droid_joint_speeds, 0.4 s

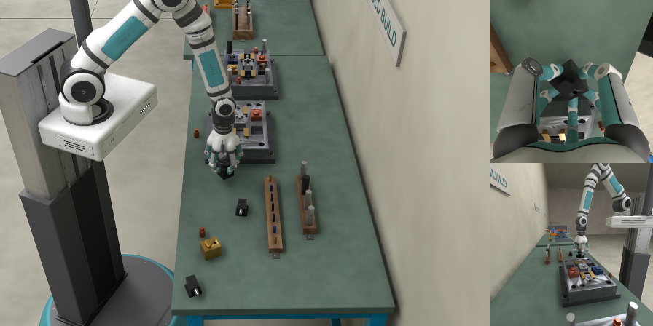R joints -38 41 124 1 15 -110, 376 252 922, 0 0 -100, -85 53 0, 46, tips 0 -34 146, 26 -8 146, 14 26 145, -14 26 145, -26 -9 146. Torso joints 846. Base. Camera 1019 -1078 2164, -30 71 -64, 92 40 1

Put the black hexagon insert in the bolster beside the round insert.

[-0.14, -0.30, -0.09, -0.01, 0.39, 1.19, 0.80, 0.000, 0.000, 0.000, -0.001, 0.000, -0.003, 0.006, -0.002, 0.003, -0.003, -0.001, 0.003, 0.000, 0.000, 0.000, -0.001, 0.000, 0.000, 0.000]
